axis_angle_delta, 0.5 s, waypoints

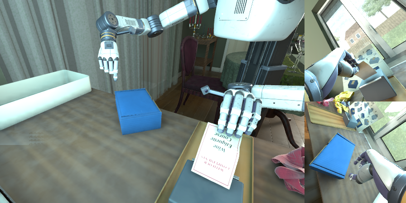R 597 -68 885, 0 0 -100, 9 100 0, 22, tips 15 21 125, 15 72 125, 6 43 74, -10 40 66, -21 39 60. L 400 364 889, 64 60 -47, -34 -32 -88, 0, tips 16 -41 123, 22 -52 125, 4 -52 125, -12 -48 121, -28 -49 109. Camera 632 576 1099, -26 -84 -47, -96 29 2

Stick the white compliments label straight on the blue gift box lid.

right position: 0.0 0.0 0.0; gripper: 2.2; thumb: 0.0 0.1 0.0; index: 0.0 0.0 0.0; middle: -0.1 0.0 0.0; ring: 0.0 0.0 -0.1; little: 0.1 -0.1 0.0
left position: 6.7 -18.2 1.7; rotation: 0.06 -0.18 -0.98 22.7; thumb: 0.1 -1.1 -0.5; index: -0.2 0.7 -0.3; middle: 0.0 0.5 -0.2; ring: 0.0 0.0 -0.1; little: 0.0 0.0 0.0
